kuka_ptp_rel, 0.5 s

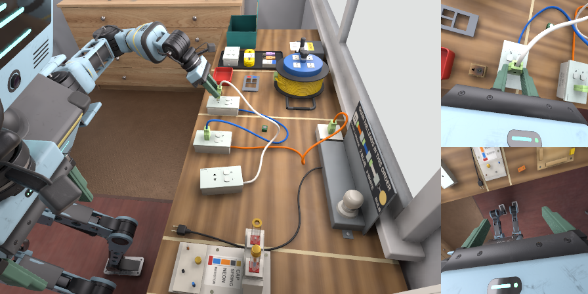R joints 165 41 -82 106 -50 112 -105, 390 -187 315, 0 0 -100, 0 -100 0, 110. L joints 140 96 -97 122 -103 65 -152, 489 478 85, 58 -1 -82, -1 -100 1, 27. Torso joints 263. Base. Camera 634 -314 634, -12 68 -72, 99 13 -5

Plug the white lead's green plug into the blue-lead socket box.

R: PTP_REL {A1 -0.01, A2 -0.05, A3 -0.01, A4 -0.04, A5 -0.02, A6 0.00, A7 0.00}
L: PTP_REL {A1 -0.78, A2 0.06, A3 -0.54, A4 -0.07, A5 -0.68, A6 -1.16, A7 0.14}
L: GRIP(0.3)
